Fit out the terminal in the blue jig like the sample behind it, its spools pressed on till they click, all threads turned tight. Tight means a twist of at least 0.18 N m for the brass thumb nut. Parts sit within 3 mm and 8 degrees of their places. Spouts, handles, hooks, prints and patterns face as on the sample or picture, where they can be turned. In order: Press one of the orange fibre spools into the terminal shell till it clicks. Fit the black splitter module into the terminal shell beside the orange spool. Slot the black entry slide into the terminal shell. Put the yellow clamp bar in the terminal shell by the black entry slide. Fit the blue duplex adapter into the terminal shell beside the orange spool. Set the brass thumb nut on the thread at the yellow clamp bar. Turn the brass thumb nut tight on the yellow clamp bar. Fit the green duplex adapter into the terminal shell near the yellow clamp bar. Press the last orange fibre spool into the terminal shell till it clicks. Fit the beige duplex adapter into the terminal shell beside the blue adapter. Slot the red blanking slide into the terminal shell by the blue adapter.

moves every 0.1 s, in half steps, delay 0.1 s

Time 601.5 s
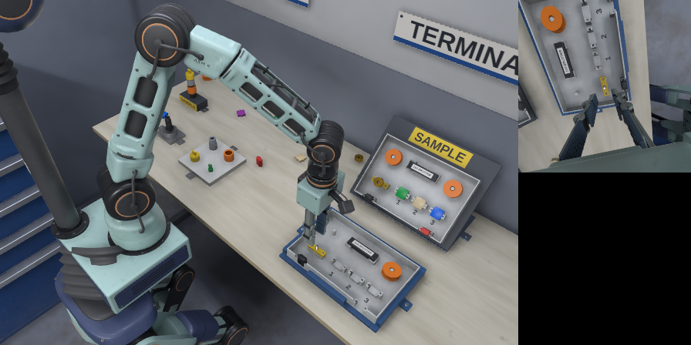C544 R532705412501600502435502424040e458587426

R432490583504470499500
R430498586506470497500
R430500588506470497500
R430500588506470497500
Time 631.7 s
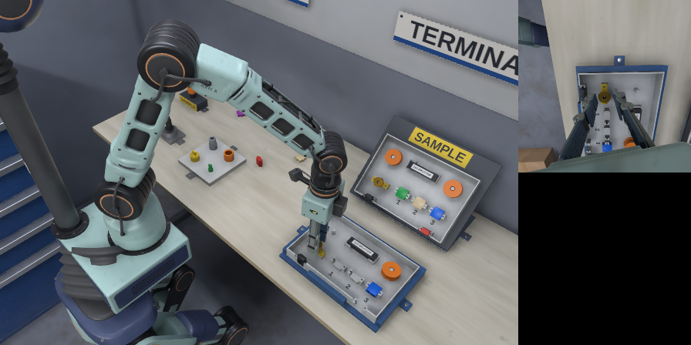C544 R535713409500600500551500586034e464589409

R500500500
hold
hold
hold
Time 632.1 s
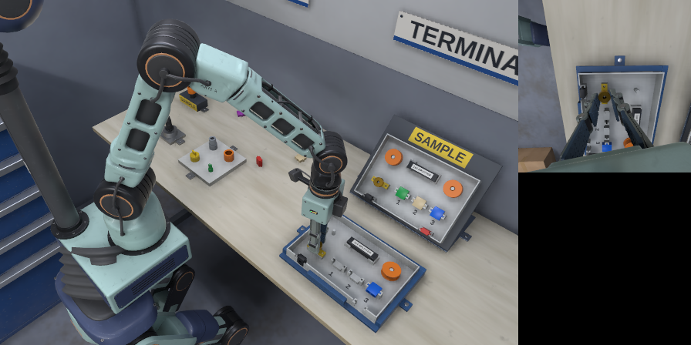C544 R535713409500600500551500586025e464589409

hold
R500500500500508500500
R500500500500548500500
R498500500500588500500
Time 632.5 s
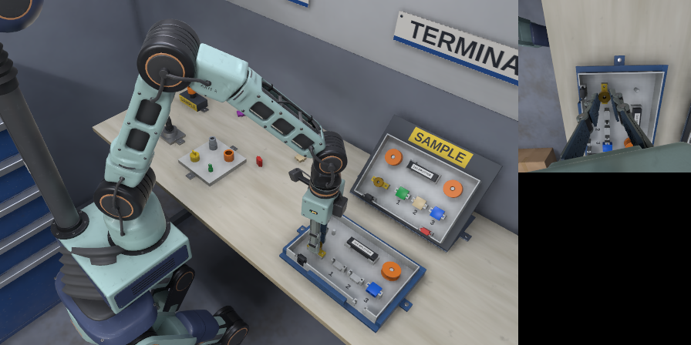C544 R535713409500600500553500585024e464589409

R498500500500604500500
R500500500500610500500
R500500500500612500500
R500500500500612500500
